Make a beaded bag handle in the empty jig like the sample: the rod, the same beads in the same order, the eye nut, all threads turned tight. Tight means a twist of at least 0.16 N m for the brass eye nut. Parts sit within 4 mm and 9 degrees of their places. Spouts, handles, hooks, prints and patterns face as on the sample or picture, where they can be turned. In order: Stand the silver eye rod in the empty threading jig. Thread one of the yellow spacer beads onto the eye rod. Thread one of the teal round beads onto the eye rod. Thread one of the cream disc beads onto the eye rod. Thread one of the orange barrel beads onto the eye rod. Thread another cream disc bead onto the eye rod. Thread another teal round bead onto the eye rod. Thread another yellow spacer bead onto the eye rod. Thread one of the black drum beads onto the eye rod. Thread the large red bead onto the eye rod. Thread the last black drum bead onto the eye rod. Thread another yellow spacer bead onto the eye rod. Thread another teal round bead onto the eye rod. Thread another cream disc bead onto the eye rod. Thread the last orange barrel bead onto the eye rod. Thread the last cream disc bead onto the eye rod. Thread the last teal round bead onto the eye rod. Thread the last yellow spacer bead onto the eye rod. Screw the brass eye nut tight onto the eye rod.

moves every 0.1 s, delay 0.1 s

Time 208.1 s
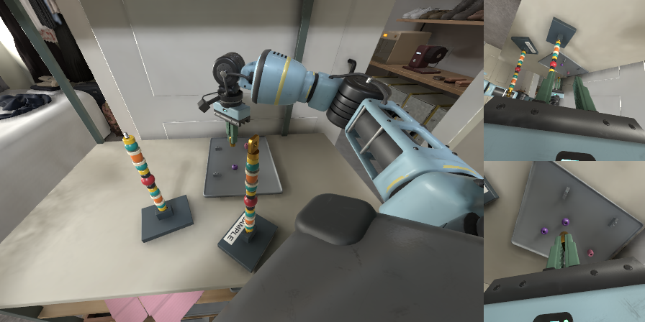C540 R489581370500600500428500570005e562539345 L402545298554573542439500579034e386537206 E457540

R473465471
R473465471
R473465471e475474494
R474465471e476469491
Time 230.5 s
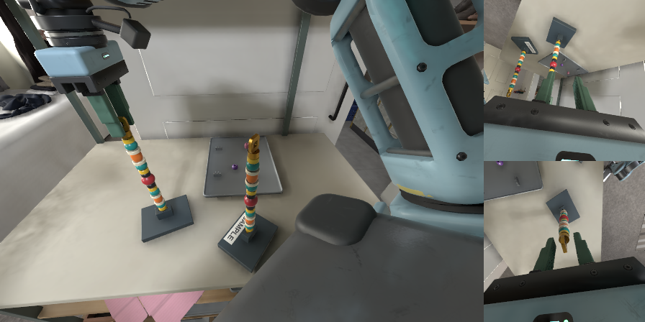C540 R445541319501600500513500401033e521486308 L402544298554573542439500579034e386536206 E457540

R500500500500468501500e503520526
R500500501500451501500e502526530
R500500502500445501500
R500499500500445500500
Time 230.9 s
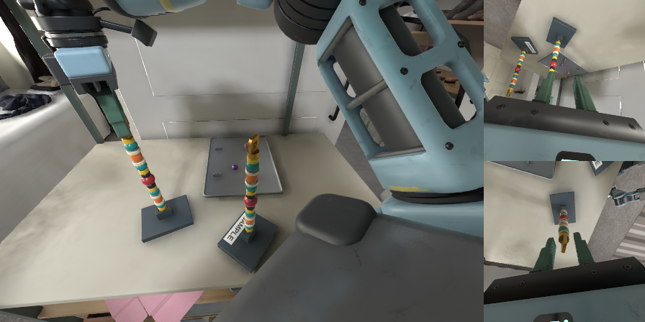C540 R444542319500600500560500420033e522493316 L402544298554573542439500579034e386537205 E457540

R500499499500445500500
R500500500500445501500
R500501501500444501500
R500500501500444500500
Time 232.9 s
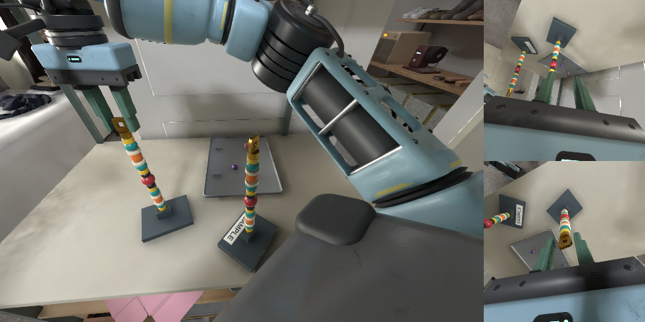C540 R445541320500600500400500498033e518512328 L402544298554573542439500579034e386537206 E457540

R500501500500445500500e500501500
R500500500500444500500e501497499
R500499500500444500500
R500500500500453500500
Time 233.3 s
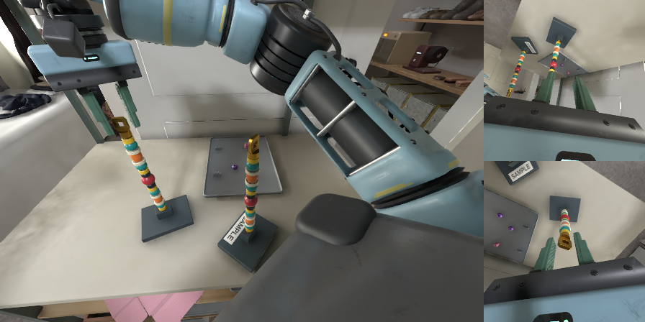C540 R445541320500600500441500419033e517514328 L402544298554573542439500579034e386537206 E457540

R500501500500474500500
R500500500
hold
R500500500500500500467
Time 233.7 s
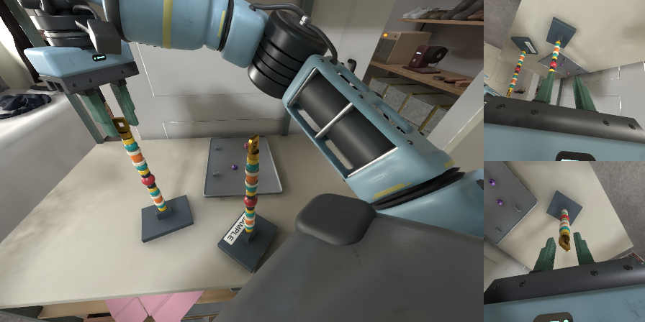C540 R445542319500600500462500408033e517515329 L402545298554573542439500579034e386537206 E457540

Re503496499
hold
hold
R500500500
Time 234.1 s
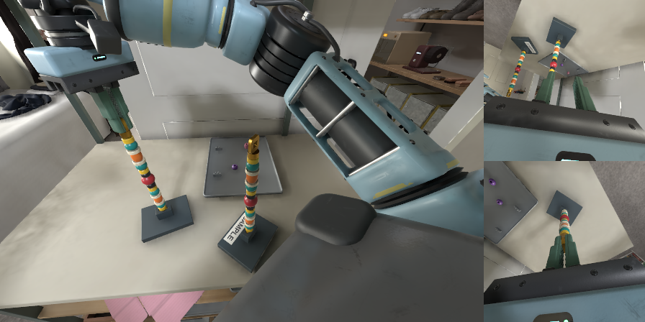C540 R445541319500600500462500408005e517513328 L402545298554573542439500579034e386537206 E457540

hold
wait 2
R500500500500522500500e504485495
R500500500500544500500
R500500500500553500500
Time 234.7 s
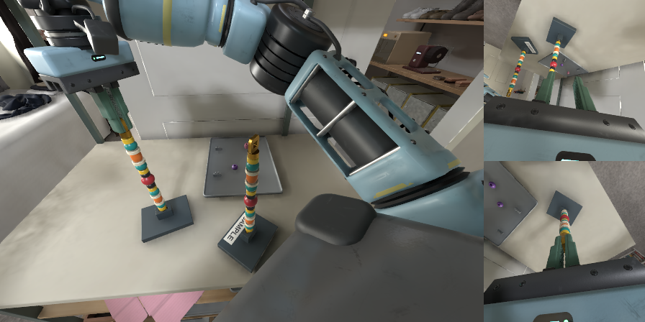C540 R445541319500600500451500413005e518511327 L402544298554573542439500579034e386537206 E457540

R500500500500553500500e503490496
R500500500500554500500
R500500500500554500500
R500500500500554499500
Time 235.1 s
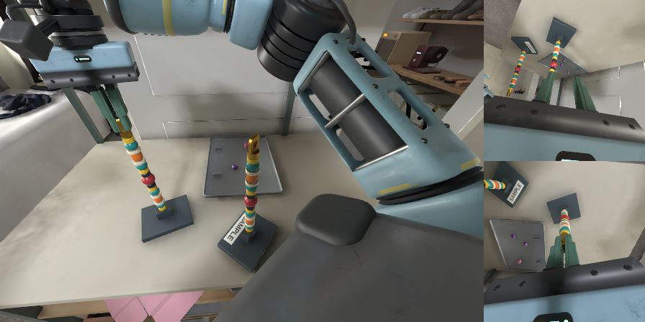C540 R445541319500600500404500474005e520506326 L402544298554573542439500579034e386536206 E457540

R500500500500553499500e502491495
R501501500500554499500
R501501500500554499500
R501501500500553499500
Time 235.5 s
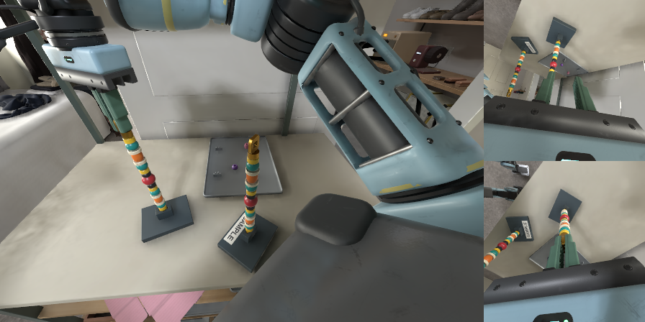C540 R444542320500600500414500551005e521503324 L402544298554573542439500579034e386537206 E457540

R500501500500551499500
R500501500500539499500
R501501500500525499500
R501501500499519499500
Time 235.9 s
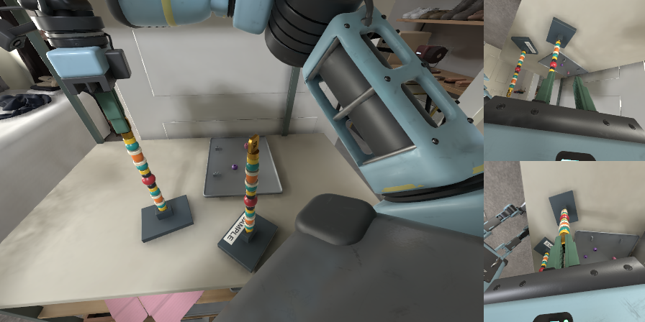C540 R444542320499600501467499594005e521501323 L402545298554573542439500579034e386537206 E457540

R501501500499518499500
R500501500500518499500
R500501499500520499500
R500501499499532499500
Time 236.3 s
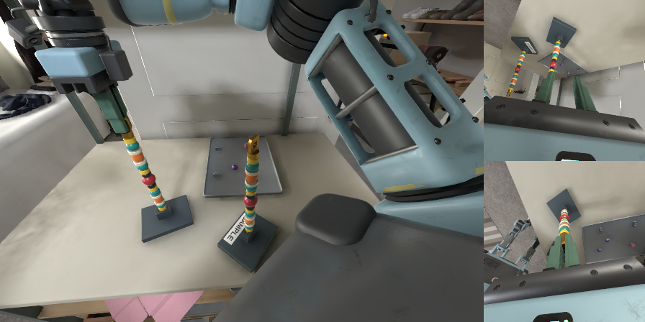C540 R444542320499600501495499600005e522499322 L402545298554573542439500579034e386537206 E457540

R501501500499545499500e500490492
R501501500499552498500
R501501499499553498500
R501501499499554498500
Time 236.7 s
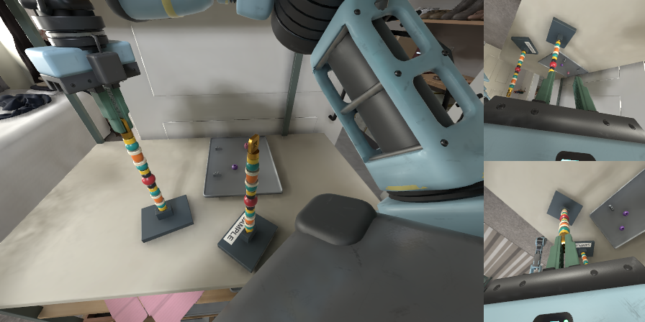C540 R444541320499600501552500585005e522496319 L402544298554573542439500579034e386537206 E457540

R501501499499552499500
R500501499499545499500e498499498
R500501499499538499500e497508506
R500501500498535499500e498510508
